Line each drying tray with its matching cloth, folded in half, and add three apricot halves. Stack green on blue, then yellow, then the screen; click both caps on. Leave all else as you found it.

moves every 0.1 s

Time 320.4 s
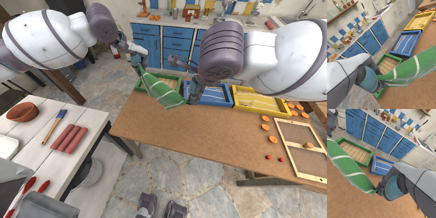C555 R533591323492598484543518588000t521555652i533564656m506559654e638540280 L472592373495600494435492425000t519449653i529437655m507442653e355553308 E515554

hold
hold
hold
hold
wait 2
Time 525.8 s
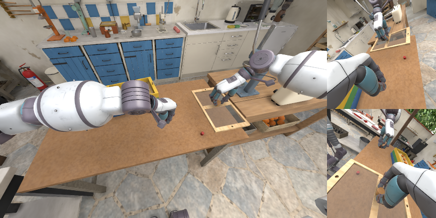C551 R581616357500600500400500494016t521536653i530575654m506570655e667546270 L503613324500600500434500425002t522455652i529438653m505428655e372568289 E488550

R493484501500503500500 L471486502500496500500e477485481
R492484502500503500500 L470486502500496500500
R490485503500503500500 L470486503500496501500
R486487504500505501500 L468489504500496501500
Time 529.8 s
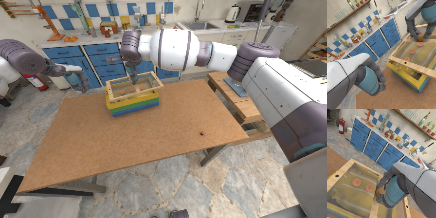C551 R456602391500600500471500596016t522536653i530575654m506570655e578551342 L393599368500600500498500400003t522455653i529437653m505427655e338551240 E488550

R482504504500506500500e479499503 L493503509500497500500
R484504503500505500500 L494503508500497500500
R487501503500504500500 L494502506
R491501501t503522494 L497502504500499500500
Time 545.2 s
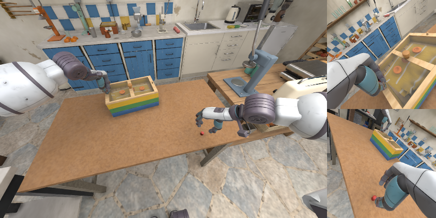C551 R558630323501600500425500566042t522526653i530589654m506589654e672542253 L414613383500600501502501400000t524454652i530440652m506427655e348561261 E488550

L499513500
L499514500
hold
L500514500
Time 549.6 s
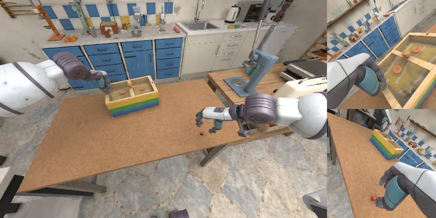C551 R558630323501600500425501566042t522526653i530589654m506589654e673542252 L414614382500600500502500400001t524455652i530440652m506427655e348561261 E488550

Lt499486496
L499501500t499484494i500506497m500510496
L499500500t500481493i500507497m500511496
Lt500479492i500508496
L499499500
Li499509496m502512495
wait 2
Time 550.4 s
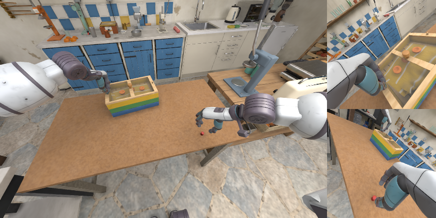C551 R558630323501600500425501566042t522526653i530589654m506589654e673542252 L414613382500600500502500400000t524454653i529440652m506428655e348561260 E488550

Lt500489497i500504498m500506498
Lt500499500i501500500m499500500
Lt500501500i501499500
Li500499500m500499500
Li500498500
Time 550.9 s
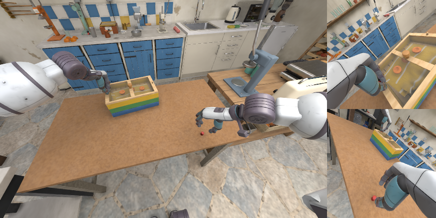C551 R558630323501600500425501566042t522526653i530589654m506589654e673542252 L414613382500600500502500400004t525457653i530438652m505426656e348561260 E488550

Lt500500499m500499500
Lt499504499i500494500m500495499
Lt498510500i500485501m501491499
Lt497514500i499482501m501490499
Lt498511501i500480502m501492500
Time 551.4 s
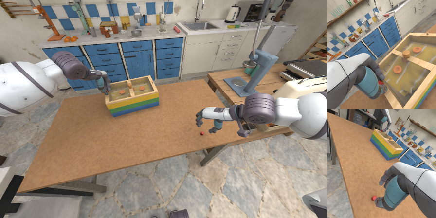C551 R558630323501600500425501566042t522526653i530589654m506589654e673542252 L414613382500600500502500400024t523466653i530424653m506418654e348561260 E488550

Lt499505500i500489501m500496500
Lt499500500i500496501
hold
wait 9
R500501500t500504500i499497500m500496500 L500499500
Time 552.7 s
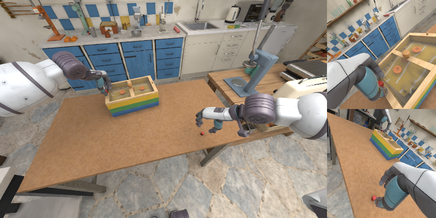C551 R558630323501600500425501566042t522526653i530589654m506589654e673542252 L414613382500600500502500400035t521470653i529414654m506414654e348561260 E488550

R500503500t500503500i499498500m500499500 L500497500
R501507500t500510498i500494499m500497499 L501492500
R501511500t500502500i500498500m500498500 L500487500
R501516500t500503500i500498500m500498500 L500482500
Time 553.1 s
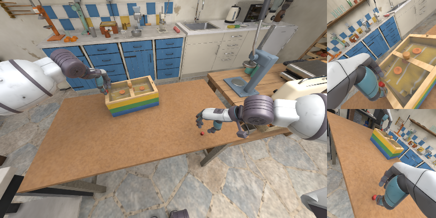C551 R558632323501600500425501566031t522533652i530584654m506586654e673542253 L414610382500600500502500400035t521470653i529414654m506414654e348560261 E488550

R501518500500500501500t501509499i500494499m500496499 L497480498500501500500
R501517500t500498500i500501500m500500501 L493480494500502500500e494488492
R501514500t499495501m500501501 L487481489500504500500
R500511500i500504501 L482483484500505500500
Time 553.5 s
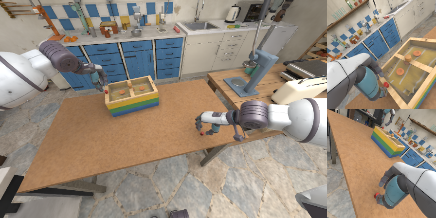C551 R558639323500600500425500566031t522533653i530584654m506585655e672544254 L411603380500600500499500400035t521470653i529414654m506414654e346556258 E488550

R500510499 L478486481500506500500
R500509500 L476487480500507500500
R500508500 L476487480500507500500
R500508500 L476487480500507500500
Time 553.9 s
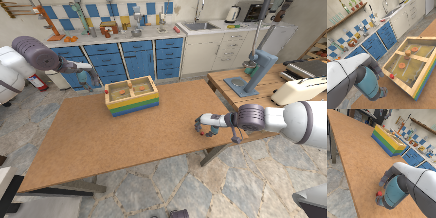C551 R558643323500600500425500566034t521531653i530585655m506585655e672545256 L402597372500600500490500401035t521470653i529414654m506414654e341554247 E488550

R500508500 L476487481500507500500
R500507500 L479489483500506500500
R500506500 L483492486499505500500
R500504500 L489495491
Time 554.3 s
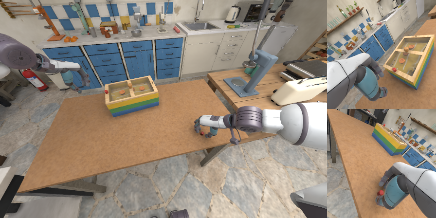C551 R558646323500600500425500566034t521531653i530585655m506585655e671546257 L394593365500600501481501402035t521470653i529414654m506414654e337551238 E488550

L494497496
hold
L500499500
R500500500
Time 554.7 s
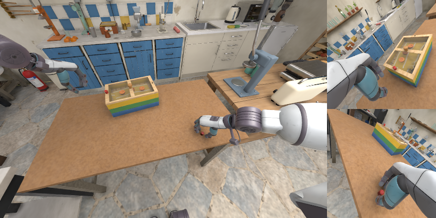C551 R558646323500600500425500566034t521531653i530585655m506585655e671546257 L392592364500600500481500402035t521470653i529414654m506414654e337551236 E488550

hold
hold
Rt500505500i500496500m500496500
Rt500507500i500495500m500494500
Ri500495500m500494500
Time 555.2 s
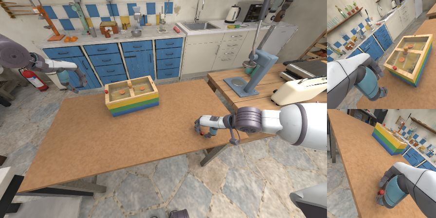C551 R558646323500600500425500566027t521535653i530582655m506582655e671546257 L392592364500600500481500402035t521470653i529414654m506414654e337551236 E488550

Rt500505500i500495500m500494500
Rt500504500i500495500m500494500
Rt500504500i500494500m500494500
Rt500505500i500494500m500494500
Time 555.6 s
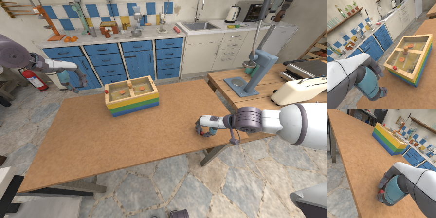C551 R558646323500600500425500566014t521540653i530576655m506574655e671546257 L392592364500600500481500402035t521470653i529414654m506414654e337551236 E488550

Rt500505500i500494500m500494500
Rt500500499i500494500m500499499
Ri500494500
Rt500505499i500498499m500496498
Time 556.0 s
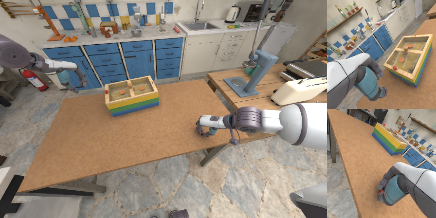C551 R558646323500600500425500566010t521540653i530569655m506572655e671546257 L392592364500600500481500402035t521470653i529414654m506414654e337551236 E488550

Rt501512498i500496498m500494499
Rt501516496i500495497m500494498
Ri500494498m501494498
Rm501493497
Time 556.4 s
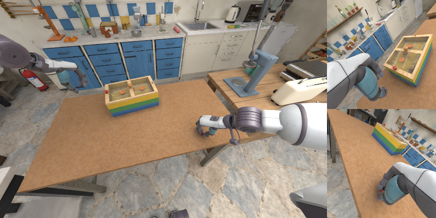C551 R558646323500600500425500566006t522544653i530568654m505571656e671546257 L392592364500600500481500402035t521470653i529414654m506414654e337551236 E488550

Ri499494498
Rt500512497
hold
hold
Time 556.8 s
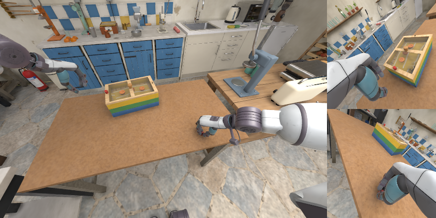C551 R558646323500600500425500566006t522543654i530568654m505571656e671546257 L392592364500600500481500402035t521470653i529414654m506414654e337551236 E488550

hold
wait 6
R500499500
R500497500
R500491500
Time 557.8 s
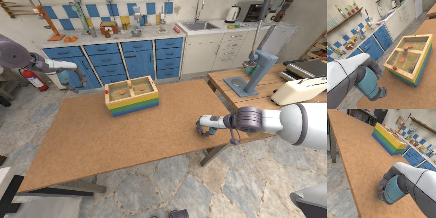C551 R558646323500600500425500566006t522543654i530568654m505571656e671546257 L392592364500600500481500402035t521470653i529414654m506414654e337551236 E488550

R500486500
R499479501
R497476503
R493472508
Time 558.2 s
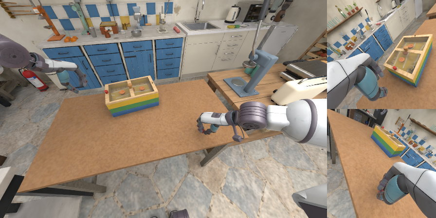C551 R558638324500600500425500566006t522543654i530568654m505571656e672544255 L392592364500600500481500402035t521470653i529414654m506414654e337551236 E488550

R488471514
R481469521
R477469526
R474470528500501500500
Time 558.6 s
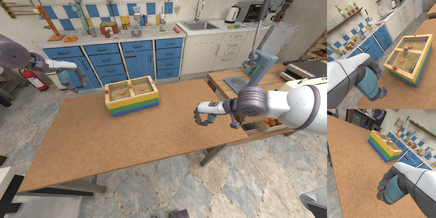C551 R551626331500600500425500566006t522543654i530568654m505571656e670545262 L392592364500600500481500402035t521470653i529414654m506414654e337551237 E488550

R473471529
R472475531500501500500e484505540
R471478532500501500500 Le499496499
R470482534500502500500
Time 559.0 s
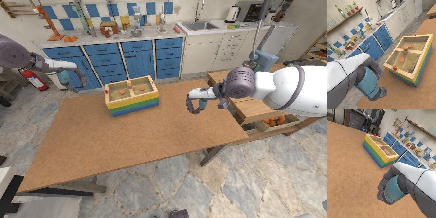C551 R541615343500600500426500567006t522543654i530568654m505571656e664548277 L392592364500600500481500402035t521470653i529414654m506414654e337550236 E488550

R468484534500502500500
R468486535501502500500
R467486534501502500500t499512496
R468486534501502500500
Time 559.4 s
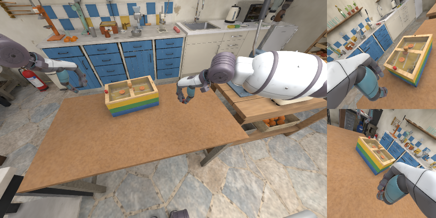C551 R528609357500600499428501569006t522543654i530568654m505571656e653550294 L392592364499600500481500402035t521470653i529414654m506414654e337549236 E488550

R468485534501502500500e470500537
R468486534i500495498e469498535
R468485534501502500500e467499534
R468486534e467499532
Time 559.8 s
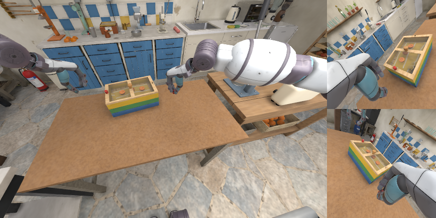C551 R515604371500600500430501571006t521543653i530568654m505571656e641551309 L392592364499600500481500402035t521470653i529414654m506414654e337550236 E488550

R468487534501502500500t500514496i499494498m501492497e468497530 L500501500
R469487534501502501500t500516495i499493497m501491496
R469489532500502501500t500514496i499494498
R471493530500502500500t500515495i500493497
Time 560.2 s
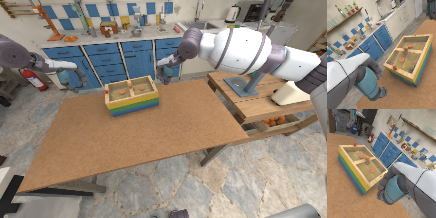C551 R503599384500600499431500573006t522544653i530568654m506572656e627549321 L392592364499600500481500402035t521470653i529414654m506414654e337549236 E488550

R473497527t500517494i500492497m501490496
R474501525501502500500t500516495i500493498m501491496
R475502524t500517494i499492497m501490495e473500516
R475503523
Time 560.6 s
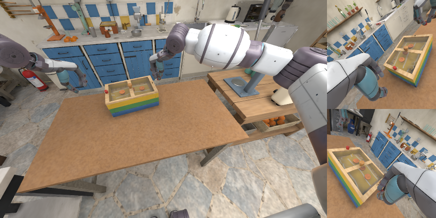C551 R492598395500600499433501574005t522544653i530568654m506572656e615550329 L392592364499600500481500402035t521470653i529414654m506414654e337549236 E488550

R476503522501501500500
R479504519501502500500
R483503516
R490501510
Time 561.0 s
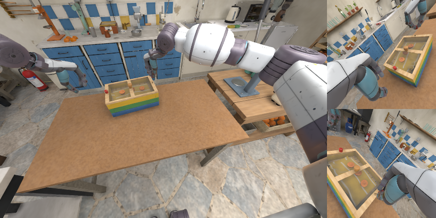C551 R484600403500600499434501575005t522544653i530567654m506571655e605551334 L392592364500600500481500402035t521470653i529414654m506414654e337549236 E488550

R495500505t500512497i500496499m500492497
hold
Rt500512496
hold
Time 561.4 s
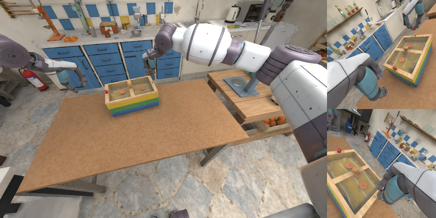C551 R482600404500600500434500576006t522544653i530568654m505571656e603551335 L392592364500600500481500402035t521470653i529414654m506414654e337549236 E488550

hold
R500502501
R500505501
R500510501
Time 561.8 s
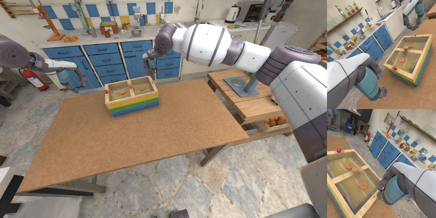C551 R482600405500600500434500576005t522544653i530568655m505571656e603551335 L392592364500600500481500402035t521470653i529414654m506414654e337549236 E488550

R500515501
R500517501e500505499
R500517501e500504499
R500513501
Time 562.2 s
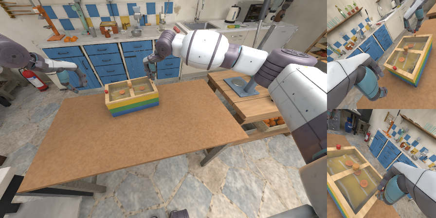C551 R482607405500600500434500576005t522544653i530568655m505571656e603554334 L392592364500600500481500402035t521470653i529414654m506414654e337549236 E488550

R500510500
hold
R500500500
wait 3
R500501500
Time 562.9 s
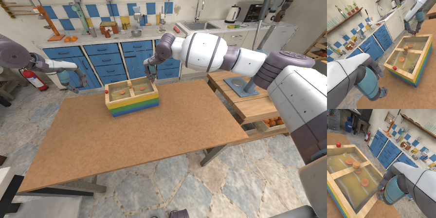C551 R482609405500600500434500576005t522544653i530568655m505571656e603555334 L392592364500600500481500402035t521470653i529414654m506414654e337550236 E488550

R500502500
R500503500
R500503500
R500503500i499495498m501491496
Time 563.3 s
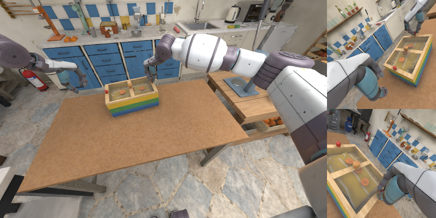C551 R482610405500600500434500576005t522544653i530568655m505571656e603555334 L392592364500600500481500402035t521470653i529414654m506414654e337550236 E488550

R500503500
R500503500
R500504499
R500504499
